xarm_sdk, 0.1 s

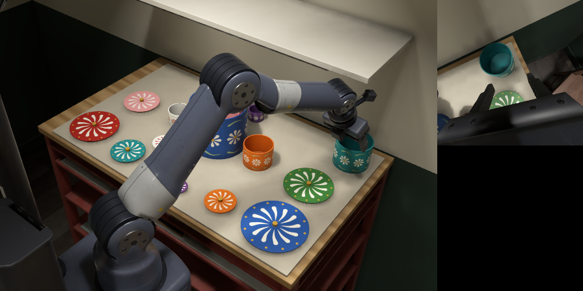R 703 -207 166, 49 -7 -87, -13 -99 0, 73. Base. Camera -366 -594 1038, 60 48 -64, 62 -78 0
arm.set_servo_cartesian([703.3, -206.7, 166.3, 179.9, -29.3, -7.6])
arm.set_gripper_position(565)
base.move(0.0, 0.0, 0.0)

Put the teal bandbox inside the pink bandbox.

arm.set_servo_cartesian([741.6, -186.9, 146.0, 179.9, -32.8, -5.6])
arm.set_gripper_position(511)
base.move(0.0, -0.1, 0.0)
